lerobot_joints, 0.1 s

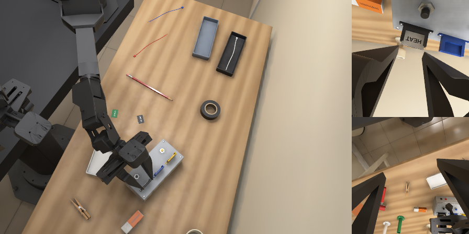R joints 61 16 70 0 96 60, 270 -93 199, -2 -4 -100, -1 100 -4, 66. L joints 53 54 41 -41 47 56, 561 -33 85, 76 -21 -62, 27 96 0, 31. Camera 613 -178 810, -8 42 -90, 90 43 12
{"right_j1.pos": 61.0, "right_j2.pos": 16.2, "right_j3.pos": 69.9, "right_j4.pos": -0.1, "right_j5.pos": 96.3, "right_j6.pos": 60.2, "right_grip.pos": 100, "left_j1.pos": 53.0, "left_j2.pos": 53.9, "left_j3.pos": 41.5, "left_j4.pos": -40.6, "left_j5.pos": 47.1, "left_j6.pos": 55.8, "left_grip.pos": 47}

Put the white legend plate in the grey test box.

{"right_j1.pos": 61.0, "right_j2.pos": 16.1, "right_j3.pos": 69.9, "right_j4.pos": -0.1, "right_j5.pos": 96.3, "right_j6.pos": 60.2, "right_grip.pos": 100, "left_j1.pos": 53.0, "left_j2.pos": 54.2, "left_j3.pos": 41.5, "left_j4.pos": -40.6, "left_j5.pos": 47.1, "left_j6.pos": 55.8, "left_grip.pos": 47}
